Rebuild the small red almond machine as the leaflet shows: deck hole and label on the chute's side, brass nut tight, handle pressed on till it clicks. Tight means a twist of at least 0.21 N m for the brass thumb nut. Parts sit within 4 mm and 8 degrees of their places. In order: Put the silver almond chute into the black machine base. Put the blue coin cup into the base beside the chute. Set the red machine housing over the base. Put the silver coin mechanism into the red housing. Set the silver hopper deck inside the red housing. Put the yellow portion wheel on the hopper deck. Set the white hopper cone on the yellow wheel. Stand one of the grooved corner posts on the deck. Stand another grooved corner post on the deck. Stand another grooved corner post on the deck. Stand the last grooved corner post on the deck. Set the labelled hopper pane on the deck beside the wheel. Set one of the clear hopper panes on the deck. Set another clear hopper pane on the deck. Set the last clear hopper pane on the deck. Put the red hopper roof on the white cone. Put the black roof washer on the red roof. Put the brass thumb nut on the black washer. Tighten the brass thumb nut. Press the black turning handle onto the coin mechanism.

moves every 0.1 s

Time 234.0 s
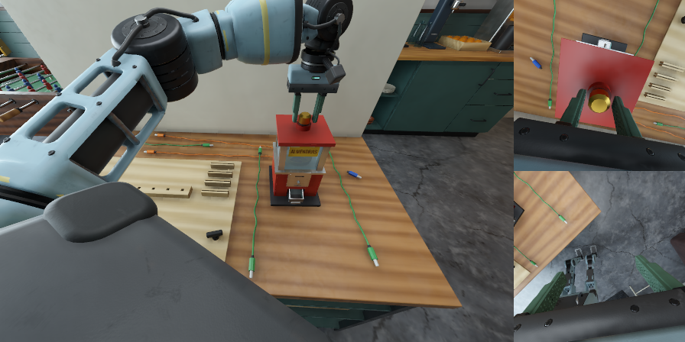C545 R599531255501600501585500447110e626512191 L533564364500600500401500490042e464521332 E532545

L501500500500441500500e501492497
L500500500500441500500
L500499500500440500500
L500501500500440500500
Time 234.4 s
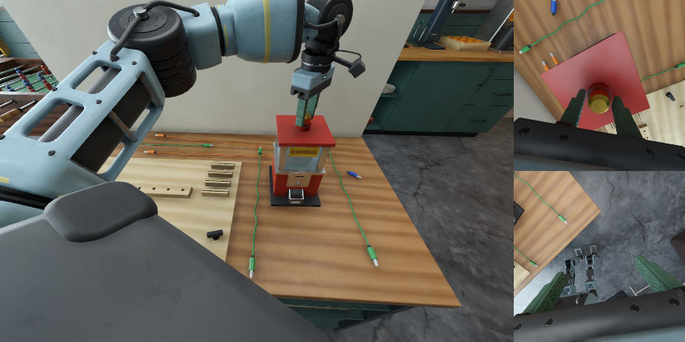C545 R600531255501600501585500447110e627512191 L533564364501600500445501417042e464519332 E532545

L500500500500440500500
L500500500500445500460
L500500500500465500460
L500500500500487500460
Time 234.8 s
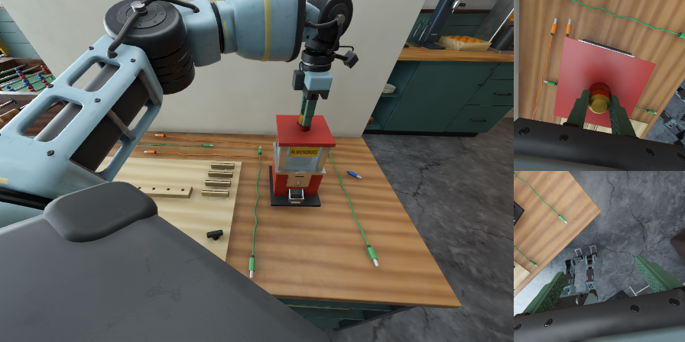C545 R600531255501600501585500447110e627512191 L533564364501600500505500400031e464517331 E532545

hold
hold
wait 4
L500500500500523500500
L500500499500546500500
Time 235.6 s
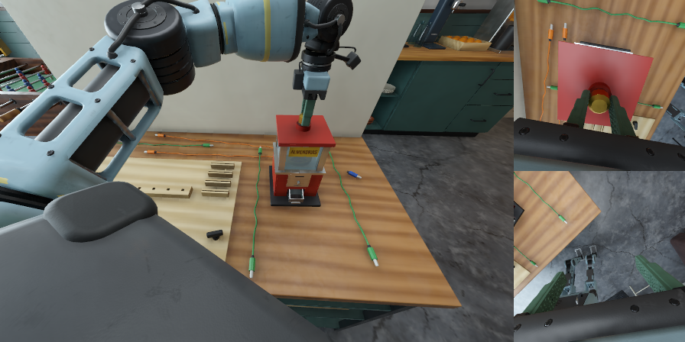C545 R600531255501600501585500447110e627512191 L533564364501600500483501401031e464518331 E532545

L500500499500556500500
L500500499500556500500
L500500500500556500500
L500500500500556500500
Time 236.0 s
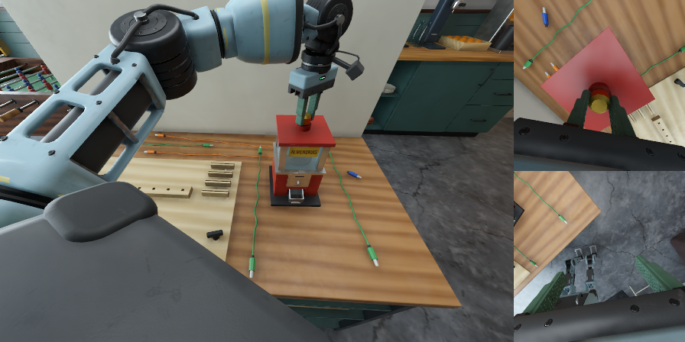C545 R600531255501600501585500447110e627512191 L533564364501600500416501446031e464520332 E532545

L500499500500557500500
L500499500500557500500
L500499500500556500500e501499500
L500499500500556500500
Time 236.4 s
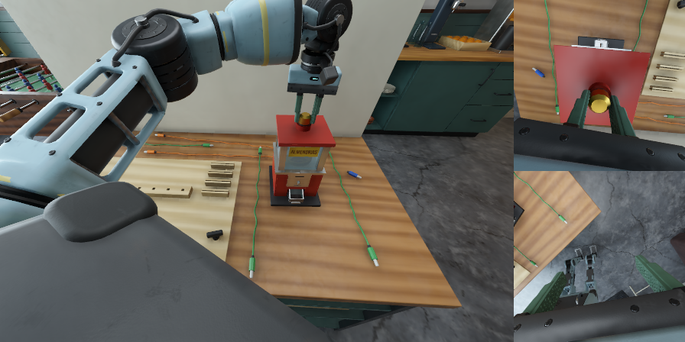C545 R600531255501600501585500447110e627512191 L533564364501600500403501526031e464521332 E532545

L501499500500557500500
L501499500500557500500
L501499500500556500500
L501499500500556500500
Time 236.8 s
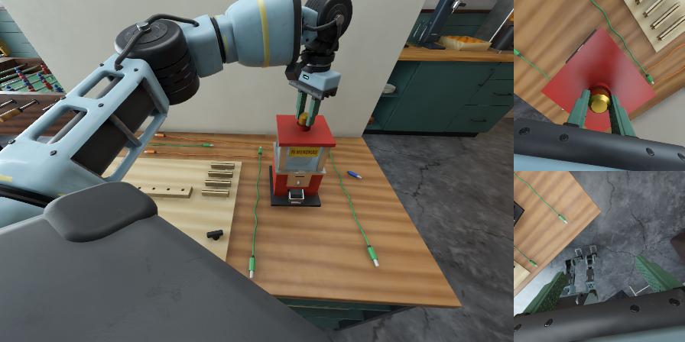C545 R600531255501600501585500447110e627512191 L533564364501600500454500589031e464523333 E532545

L501499500500557500500
L501499500500557500500
L501499500500557500500
L501499500500557500500
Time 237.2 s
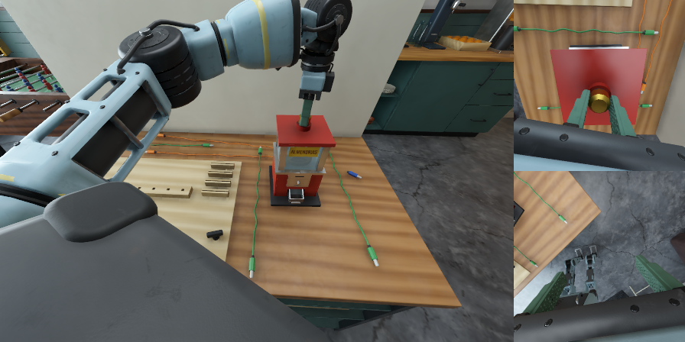C545 R600531255501600501585500447110e627512191 L533565364501600500534499594031e464525333 E532545

L501499500500557500500
L500499500500558500500
L501500500500558500500
L501500501500558500500
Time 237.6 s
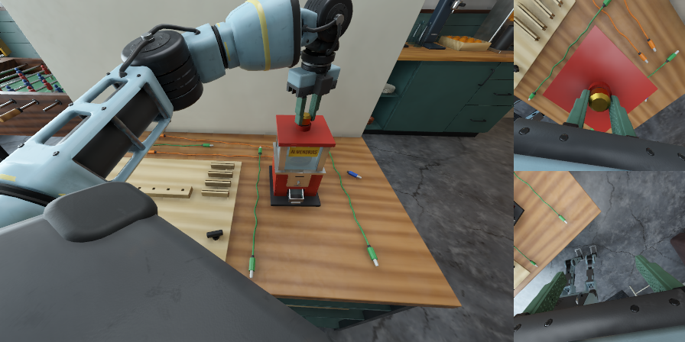C545 R600531255501600501585500447110e627512191 L533564364501600501593499538032e464526334 E532545

L500500501500558500500e501499500
L501500501500554500500
L501500500500535500500
L501500500500514500500
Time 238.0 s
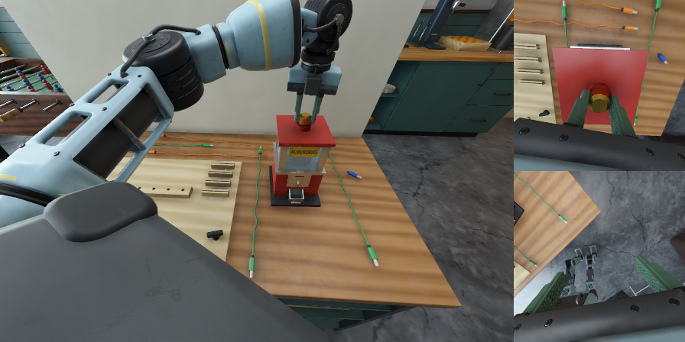C545 R600531255501600501585500447110e627512191 L533564364501600500598499478031e464526334 E532545

hold
hold
L501500499500501500511
hold
hold
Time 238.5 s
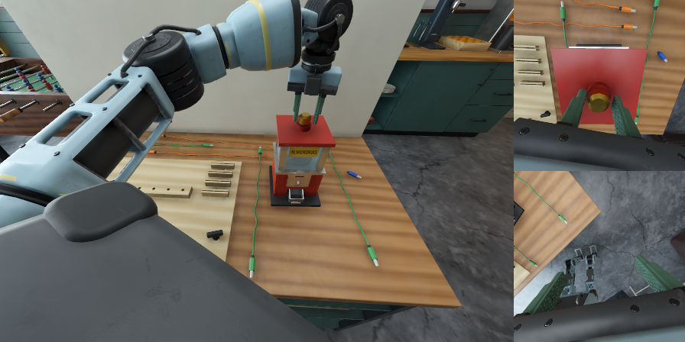C545 R600531255501600501585500447110e627512191 L534564364501600500597499477042e464526334 E532545

hold
L499499501
L499494501
L500488500
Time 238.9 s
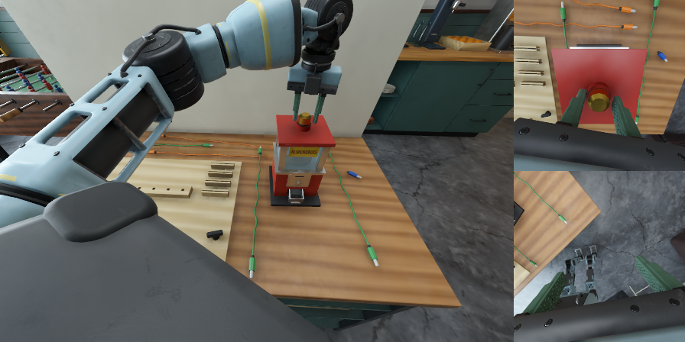C545 R600531255501600501585500447110e627512191 L533563364501600500597499477042e465526333 E532545

L501484499
L499482498500500500524
L491479493498498501500
L481478485495496501500e482485500
